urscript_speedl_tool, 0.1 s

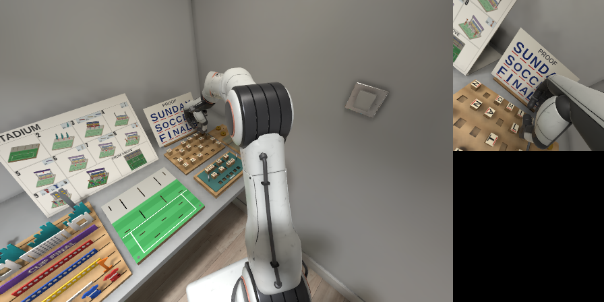R -140 581 738, 2 100 -2, -72 2 69, 5, tips 25 47 155, 25 86 157, 9 62 105, -14 57 94, -30 55 85. Camera 637, 0 70 72, 100 0 0

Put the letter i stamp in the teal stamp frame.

speedl(in_tool([0.000, 0.000, 0.000, 0.00, 0.00, 0.00]), a=5)
rq_move(245)
set_thumb([0.000, 0.000, 0.000])
set_index([0.000, 0.000, 0.000])
set_middle([0.000, 0.000, 0.000])
set_ring([0.000, 0.000, 0.000])
set_little([0.000, 0.000, 0.000])
